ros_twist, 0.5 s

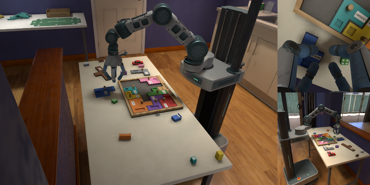R 608 -162 114, 0 0 -100, 45 89 0, 38, tips 0 -28 157, 28 0 157, 0 28 157, -28 0 157. Base. Camera 991 852 729, -40 -73 -56, -88 47 3

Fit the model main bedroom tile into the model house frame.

twist: {linear: {x: 0.089, y: -0.093, z: -0.079}, angular: {x: 0.00, y: 0.00, z: 0.07}}
gripper: {position: 0.038}
thumb: {thumb_x: 0.000, thumb_y: 0.000, thumb_z: 0.000}
index: {index_x: 0.000, index_y: 0.000, index_z: 0.000}
middle: {middle_x: 0.000, middle_y: 0.000, middle_z: 0.000}
ring: {ring_x: 0.000, ring_y: 0.000, ring_z: 0.000}
cmd_vel: {linear: {x: 0.000, y: 0.000}, angular: {z: 0.000}}
